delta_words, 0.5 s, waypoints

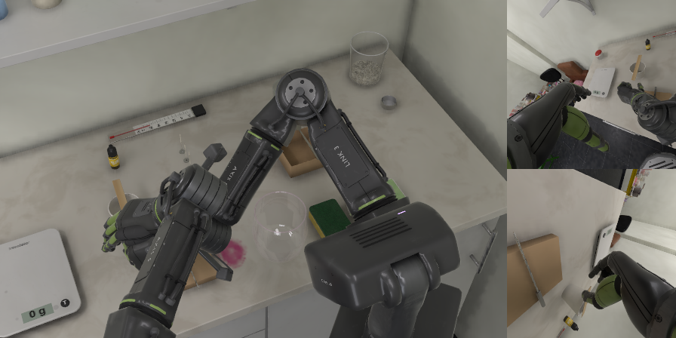R -233 1174 831, -37 55 75, -78 26 -57, 17, tips 14 25 124, 15 69 126, 7 44 75, -10 41 66, -21 39 59. L -173 953 670, 0 100 0, 93 0 -37, 96, tips 15 12 123, 21 -106 124, 4 -106 125, -13 -107 122, -28 -104 102. Camera 2148, -1 75 66, 100 1 0

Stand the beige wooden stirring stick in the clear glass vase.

R up 6 tipaway 14 ccw 12 tipright 7 close 1t501501500i500500500m500500500r500500500l500500500 L right 0 tipaway 0
